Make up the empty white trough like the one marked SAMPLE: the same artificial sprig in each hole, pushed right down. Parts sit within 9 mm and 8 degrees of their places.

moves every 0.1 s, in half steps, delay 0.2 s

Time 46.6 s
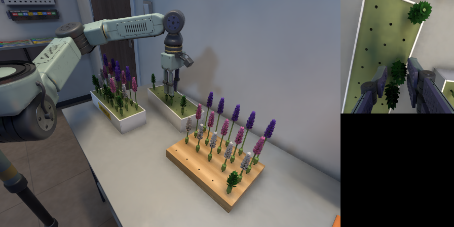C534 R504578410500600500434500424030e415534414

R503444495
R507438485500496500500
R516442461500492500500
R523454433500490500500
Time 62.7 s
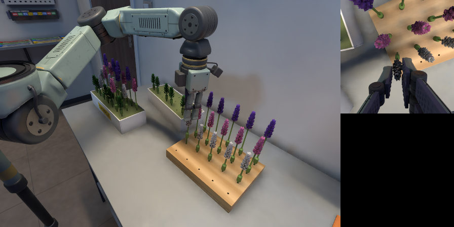C534 R517572359500600500533500406014e441522407

R511434555
R518442580
R521456600
R523470608
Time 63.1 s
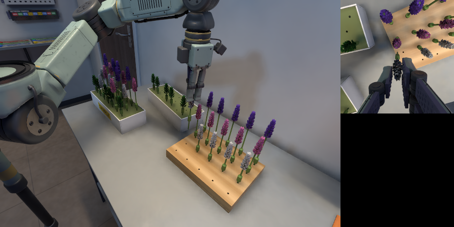C534 R519558367500600500533500405014e440518405

R517482613
R508490616
R489496615
R471502615
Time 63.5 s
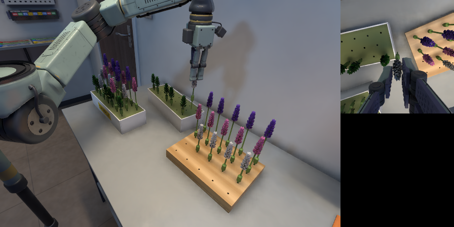C534 R523552389500600499533499406014e438518406

R456508607
R445510607
R441512604
R438512600
